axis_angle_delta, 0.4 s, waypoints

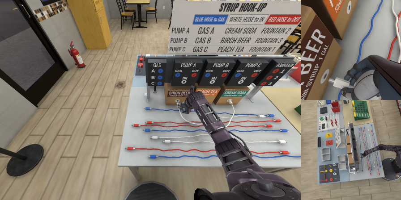R 565 -276 59, 55 53 -64, -15 -69 -71, 11, tips 13 26 104, 20 50 106, 5 49 105, -8 36 47, -18 35 42. Base. Head -9 49. Camera 128 -14 661, 65 -10 -75, -15 -99 0

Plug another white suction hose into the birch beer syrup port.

position: -0.1 0.0 0.0; gripper: 0.0; thumb: 0.3 1.2 -0.4; index: -0.1 -0.7 -0.2; middle: 0.0 -0.5 -0.2; ring: 0.0 0.0 0.0; little: 0.0 0.0 0.0
base: 0.0 0.0 0.0
head: 0.0 -0.1
